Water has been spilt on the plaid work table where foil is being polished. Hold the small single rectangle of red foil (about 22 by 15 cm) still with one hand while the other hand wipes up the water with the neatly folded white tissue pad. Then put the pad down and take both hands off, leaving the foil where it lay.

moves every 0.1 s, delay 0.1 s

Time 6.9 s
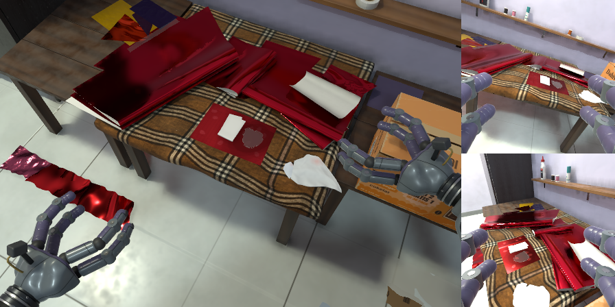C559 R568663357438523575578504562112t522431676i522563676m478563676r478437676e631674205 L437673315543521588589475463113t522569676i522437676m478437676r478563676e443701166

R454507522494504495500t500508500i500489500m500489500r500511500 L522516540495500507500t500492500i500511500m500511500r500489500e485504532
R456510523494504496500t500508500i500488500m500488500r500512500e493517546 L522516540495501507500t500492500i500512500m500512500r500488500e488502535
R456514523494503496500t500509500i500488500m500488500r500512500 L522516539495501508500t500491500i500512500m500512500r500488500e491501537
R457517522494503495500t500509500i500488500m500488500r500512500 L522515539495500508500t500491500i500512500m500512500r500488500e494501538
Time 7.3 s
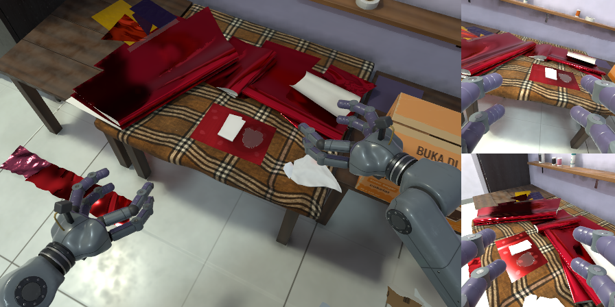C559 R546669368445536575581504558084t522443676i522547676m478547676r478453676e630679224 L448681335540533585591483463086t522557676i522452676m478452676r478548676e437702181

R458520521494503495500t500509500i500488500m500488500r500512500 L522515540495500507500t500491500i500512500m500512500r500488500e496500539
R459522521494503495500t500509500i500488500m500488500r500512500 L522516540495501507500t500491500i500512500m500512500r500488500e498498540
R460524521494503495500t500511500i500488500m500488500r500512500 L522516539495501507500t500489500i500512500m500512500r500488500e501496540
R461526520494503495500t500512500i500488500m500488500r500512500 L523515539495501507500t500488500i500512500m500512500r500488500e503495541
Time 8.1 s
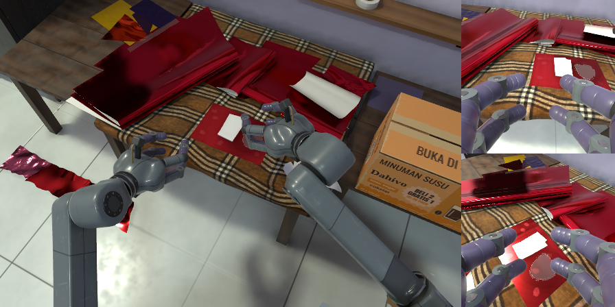C559 R515691384458555572586501550037t522469676i522525676m478525676r478475676e606690257 L465695368533552579593497463033t522531676i522479676m478479676r478521676e438698216

R478521511496502497500t500503499i500492498m500492498r500508498 L515509525497500504500t500487500i500505500m500505500r500495500e506491526
R484515508497501498500t500511496i500480493m500480493r500520493 L511507518498500503500t500497499i500503499m500503499r500497499e505492518
R491509505t500504499i500495499m500495499r500505499 L507504510t500493497i500514495m500514495r500486495e504495511
R496504501t500511497i500489496m500489496r500511496 L502501504500500501500t500495500i500501500m500501500r500499500e502499504
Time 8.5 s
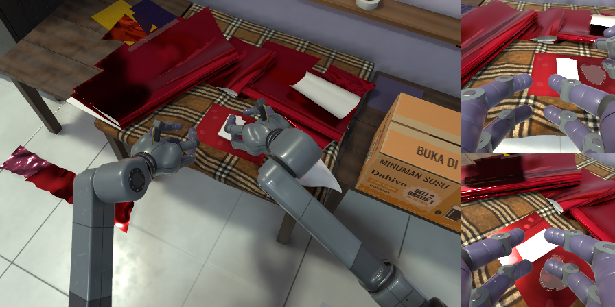C559 R508698387461560570588500548012t522480674i522511672m478511672r478489672e598691262 L469698376531556577593500463016t522521675i522486675m478486675r478514675e440695225

R499501500500500500500t500497503i500512504m500512504r500488504 Lt500492498i500509497m500509497r500491497
Rt500497502r500490503 Lt500485494i500518491m500518491r500482491
R500499500 Lt500500501i500496501m500496501r500504501
R498503505 L502503505i500490504m500492503r500508503
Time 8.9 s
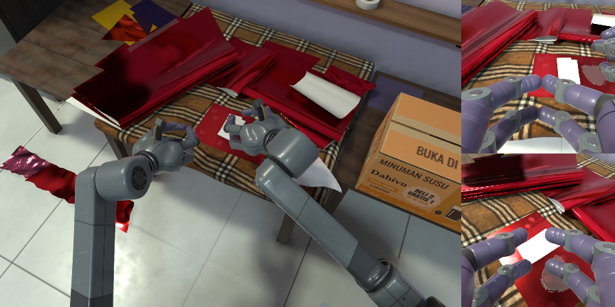C559 R508698387461560570588500548024t522478676i522521676m478521676r478479676e598692262 L469698376531556577593500462000t522511673i522496672m478492673r478508673e440695225

R495508513t500499500 L506508513
R492513519 L510513520
R490516523 L511517524
R490519524 L511520524
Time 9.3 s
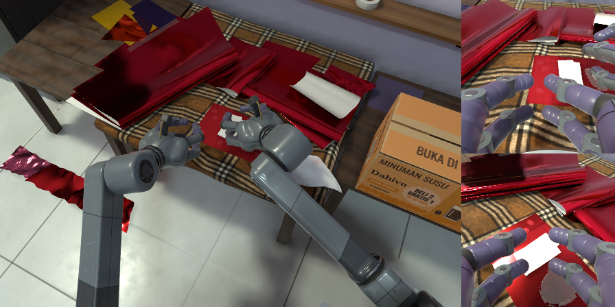C559 R504703395461560570588500548026t522477676i522523676m478523676r478478676e592692266 L473703384531556577593500462012t522516676i522485676m478485676r478515676e442692231

R490522522 L511522523500500500500e512492517
R493522518 L509522519e512493513
R494520513 L506521514e508495509
R497517507 L503517508
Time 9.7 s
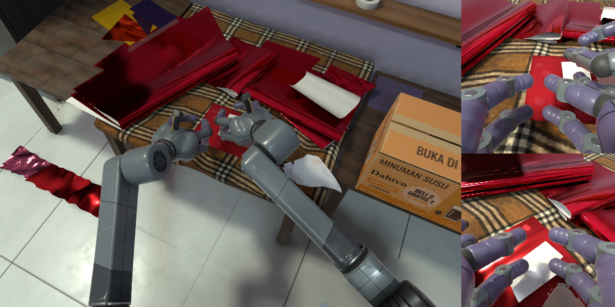C559 R501713403461560570588500548026t522477676i522523676m478523676r478478676e586691270 L477713393531556576592500462012t522516676i522485676m478485676r478515676e446689237

R499512503 L501512503
R500507500 L500506501
L500505500
hold
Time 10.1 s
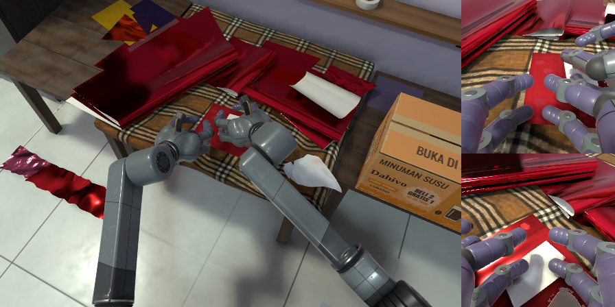C559 R500715404461559570588500548026t522477676i522523676m478523676r478478676e585692269 L477715394531556577593500462012t522516676i522485676m478485676r478515676e447689238

hold
R500503500t500505500i500495500m500495500r500504500 L500504500
R500502500 L500502500
Rt500505500i500495500m500495500r500505500 Lr500501501
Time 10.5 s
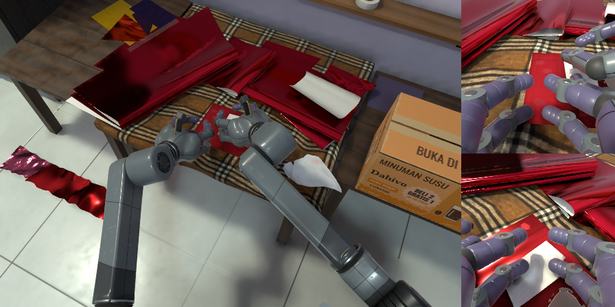C559 R500715404461560570588500548018t522482676i522519676m478520676r478480676e585692269 L477715394531556577593500462012t522516676i522485676m478485676r478515676e447689238

R501502500t500505500i500494500m500494500r500505500 Lm500499501
R506502497t500505500i500495500m500494500r500505500 Lr500502501
R511502494t500505500i500495500m500494500r500505500
R517502491t500505500i500494500m500494500r500506500 Lm500499500
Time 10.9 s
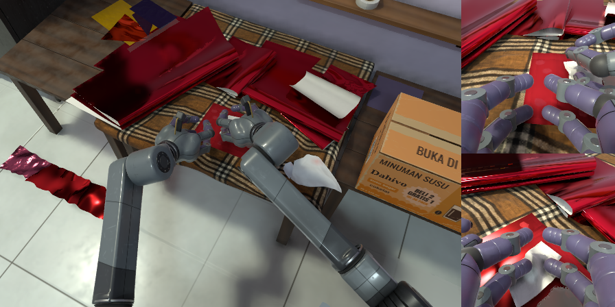C559 R502715403461560570588500548008t522487676i522514676m478514676r478484676e587692268 L477715394531556577593500462012t522516676i522485676m478485676r478515676e447689238

R521502489t500505500i500494500m500494500r500506500
R524502488t500505500i500494500m500494500r500506500
R524502488t500505500i500494499m500494499r500507499
R524502489t500505500i500494500m500494500r500507499e523496489 Lm500499500
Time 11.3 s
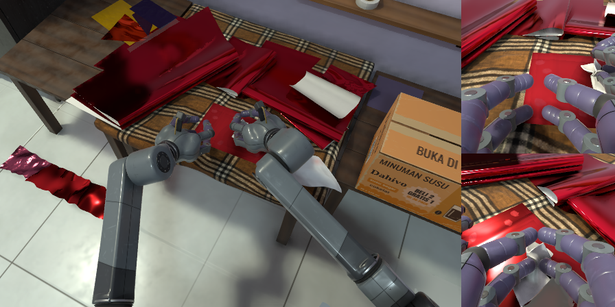C559 R512715398461559570588500548000t522492676i522509677m478509676r478488677e595692263 L477715394531556577593500462012t522516676i522485676m478485676r478515676e447689238

R524502489t500506500i500493500m500494500r500508499 Lr500503500
R523502488t500506499i500493499m500493499r500503499
R520502487t500506497i500491496m500492496r500510496
R508503484t500511495i500484492m500485493r500517493 Lm500499501r500502501
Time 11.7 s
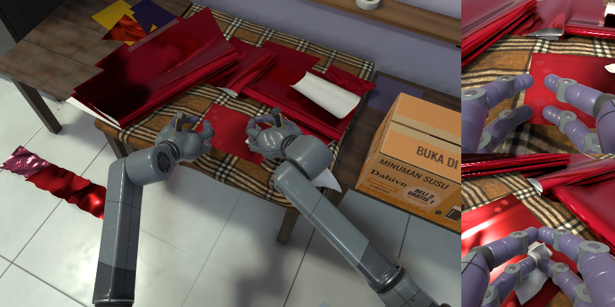C559 R521714393461559570588500548000t522493678i522508678m478507678r478487678e604691257 L477715394531556577593500462012t522516676i522485676m478484676r478516675e447689238

R494503482t500515493i500479489m500481490r500523490
R483502490i500479490m500480490
R477502501r500522490
R476502509e482503514
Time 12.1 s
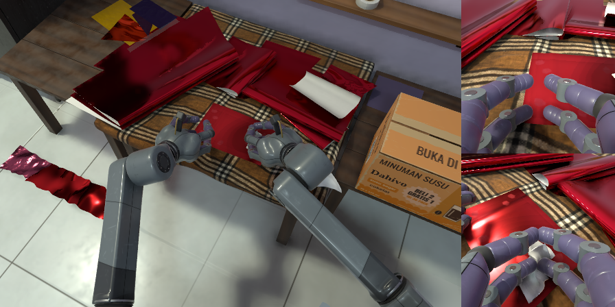C559 R516715390461560570588500548000t522494677i522508678m478508677r478489678e601693256 L477715394531556577593500462012t522516676i522485676m478484676r478517676e447689238

R477502511e482501516
R479502514 Lr500500501
R480502517
R483502520
